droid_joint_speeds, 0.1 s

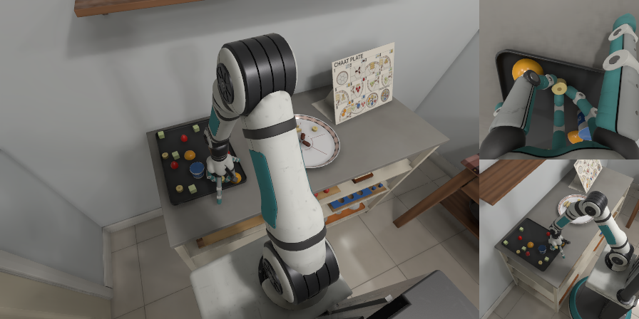R joints 0 31 121 0 27 -45, 500 3 860, 1 0 -100, 71 71 0, 21, tips 0 -19 146, 106 -34 135, 11 15 147, -11 14 146, -106 -34 135. Torso joints 700. Base. Camera 10 155 1639, 55 -26 -79, -43 -90 0

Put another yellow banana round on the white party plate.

[-0.01, -0.03, 0.02, 0.00, 0.02, 0.01, 0.96, 0.000, 0.000, 0.000, -0.015, 0.008, 0.011, 0.000, 0.000, 0.000, 0.000, 0.000, 0.000, 0.015, 0.008, 0.011, 0.000, 0.000, 0.000, 0.00]
